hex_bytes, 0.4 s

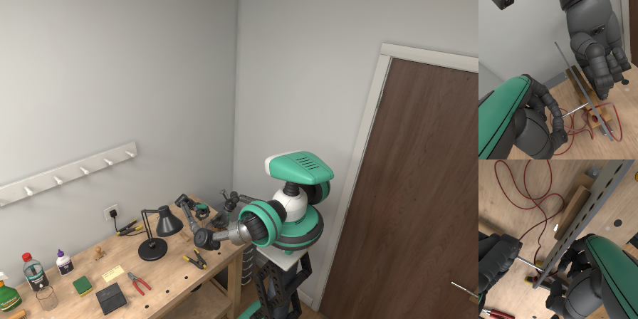R -119 1256 1294, -76 37 -53, 26 93 27, 7, tips 18 32 106, 18 63 108, 6 44 74, -10 40 66, -22 39 59. L -166 1259 1353, 18 98 -6, -70 8 -71, 0, tips 17 -39 106, 19 -52 108, 7 -45 63, -10 -43 56, -22 -42 51. Base. Camera 1406, 2 52 85, 100 -3 0

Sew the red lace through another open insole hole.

800800800800800800EEE80080080080080080080080080080080080080080080091A7FD82D800800800FFF800800800800800800800800800800800800800800800800800800
